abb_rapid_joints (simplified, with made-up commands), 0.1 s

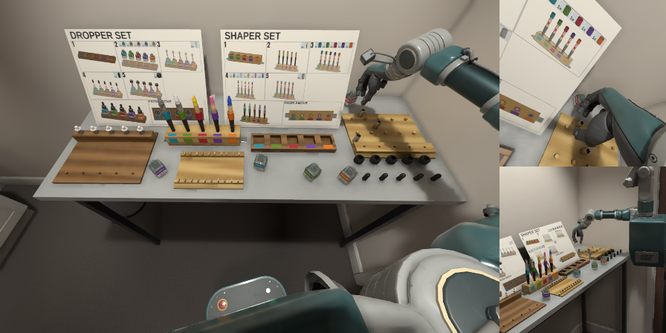R joints 82 80 -82 84 71 -56 30, 563 -522 117, 0 0 -100, 94 -35 0, 27, tips 14 26 125, 24 68 125, 7 68 126, -10 40 66, -21 39 60. Torso joints 647. Base. Camera 121 -24 536, 53 -13 -83, -25 -97 0
MoveAbsJ [81.6,80.3,-82.2,84.2,71.1,-55.8,30.0], v10, fine, tool0;
g_MoveTo 27.4;
Set_thumb [14.3,25.7,124.7];
Set_index [23.7,68.0,125.5];
Set_middle [6.6,68.3,125.6];
Set_ring [-9.7,40.1,65.6];
Set_little [-21.3,38.8,59.6];
Set_torso [647.0];
Set_base [0.0,0.0,0.0];

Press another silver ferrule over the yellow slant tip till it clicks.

MoveAbsJ [81.9,78.2,-87.9,74.9,75.8,-48.6,23.1], v400, fine, tool0;
g_MoveTo 27.2;
Set_thumb [14.5,25.8,124.7];
Set_index [23.7,67.5,125.5];
Set_middle [6.5,68.3,125.7];
Set_little [-20.8,39.0,59.1];
Set_torso [645.3];
Set_base [0.1,0.1,0.0];
